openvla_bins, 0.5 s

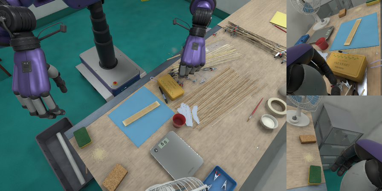R -366 20 744, 8 51 86, 7 85 -51, 88, tips 26 25 218, 37 139 219, 7 139 219, -22 140 212, -48 143 191. L 235 -139 1061, -10 56 82, 15 -81 57, 0, tips 29 -65 195, 31 -99 198, 11 -78 110, -17 -75 98, -39 -73 89. Camera 866, 0 -54 -84

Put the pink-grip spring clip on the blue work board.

128 128 128 128 128 128 133 128 128 128 128 128 128 128 128 128 128 128 128 128 128 128 128 123 121 128 128 128 0 128 128 128 128 128 128 128 128 128 128 128 128 128 128 128
